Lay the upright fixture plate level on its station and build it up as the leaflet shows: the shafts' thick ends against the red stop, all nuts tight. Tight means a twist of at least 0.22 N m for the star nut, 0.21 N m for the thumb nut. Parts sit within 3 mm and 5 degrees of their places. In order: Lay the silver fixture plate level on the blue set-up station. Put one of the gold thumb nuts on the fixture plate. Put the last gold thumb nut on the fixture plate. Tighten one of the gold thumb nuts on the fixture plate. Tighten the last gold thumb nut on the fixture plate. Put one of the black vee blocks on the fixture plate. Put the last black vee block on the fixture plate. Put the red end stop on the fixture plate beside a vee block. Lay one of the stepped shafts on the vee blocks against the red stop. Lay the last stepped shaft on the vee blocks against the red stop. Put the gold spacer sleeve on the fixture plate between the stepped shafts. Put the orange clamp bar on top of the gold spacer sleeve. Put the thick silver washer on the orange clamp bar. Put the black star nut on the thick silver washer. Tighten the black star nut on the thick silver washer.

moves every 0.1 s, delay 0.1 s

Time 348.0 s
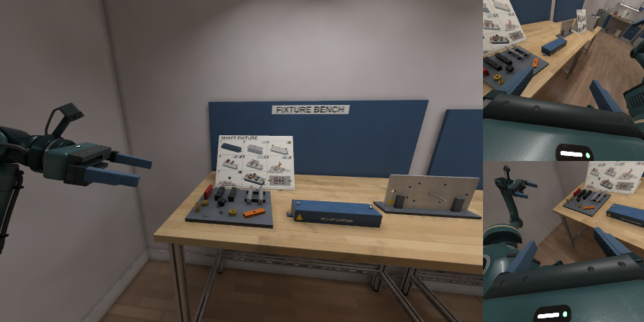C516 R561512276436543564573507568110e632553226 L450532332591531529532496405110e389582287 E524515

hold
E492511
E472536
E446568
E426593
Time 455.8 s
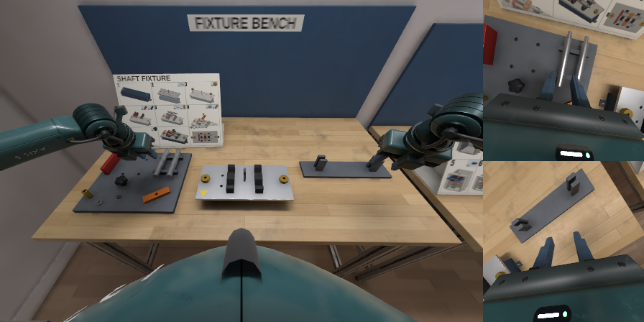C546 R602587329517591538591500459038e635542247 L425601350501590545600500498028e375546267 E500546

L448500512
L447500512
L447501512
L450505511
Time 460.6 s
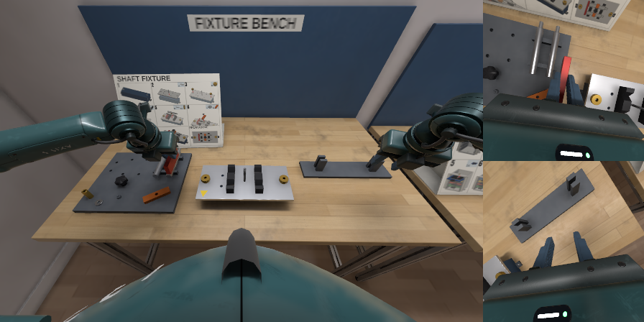C546 R602587329517591538591500459038e635542247 L449595344501589546600501497013e382545278 E500546

L551500488
L550500488e534502531
L549499489500499499500e536502529
L546500490e537502526
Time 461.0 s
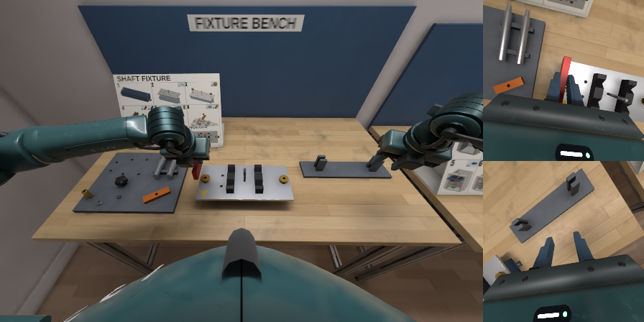C546 R602587329517591538591500459038e635542247 L471595339501589546600500498013e395548292 E500546

L538504491
L528507493
L515509496
L505510499
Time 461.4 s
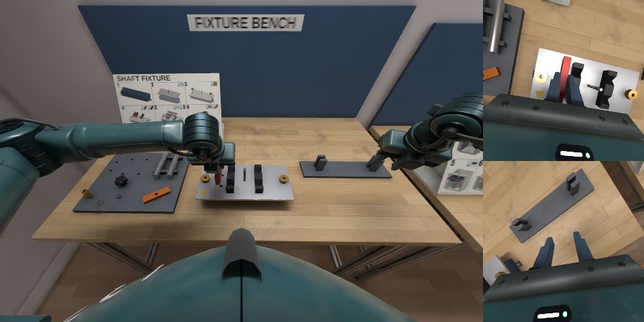C546 R602587329517591538591500459038e635542247 L486597335501589546600500498013e409549301 E500546

L501508500
hold
L500501500
hold
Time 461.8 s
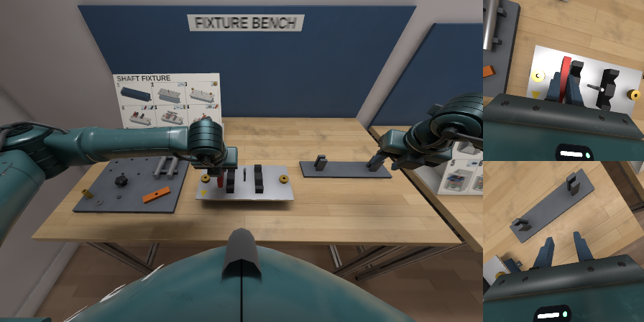C546 R602587329517591538591500459038e635542247 L487600335501589546600499498013e411551301 E500546

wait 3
L500500499
L500503499499500501500
L500505499
L500505499
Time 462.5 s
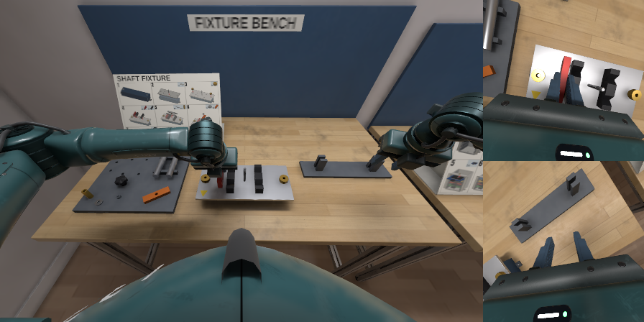C546 R602587329517591538591500459038e635542247 L486601335501589546600500498013e411551301 E500546

L500505499
L499505500
L499505500
L500504500
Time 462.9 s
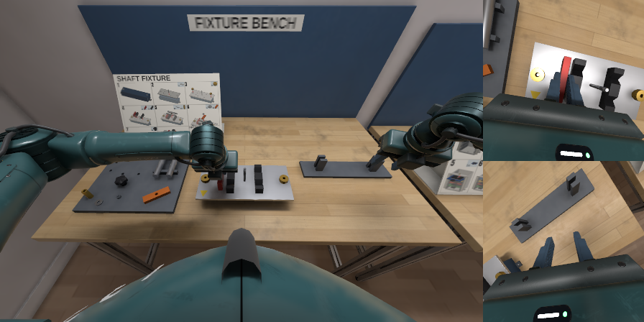C546 R602587329517591538591500459038e635542247 L486603335501589546600500498013e411552301 E500546

L500505500
L500505500
L500504499
hold
